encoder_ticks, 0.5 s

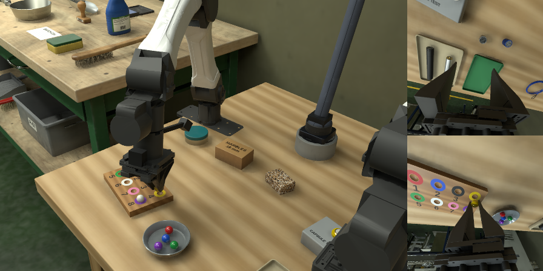R joints 22 21 98 50 90 4, 394 -160 39, 18 7 -98, -31 95 1, 15. L joints 0 26 75 80 89 1, 397 294 111, -2 -2 -100, -1 100 -2, 75. Camera 855 367 599, -64 -55 -53, -66 76 0
2302,2284,3161,2619,3073,2095,15,2053,2340,2907,2961,3061,2058,75

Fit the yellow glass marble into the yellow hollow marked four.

2302,2306,3161,2622,3070,2095,30,2053,2340,2907,2961,3061,2058,75
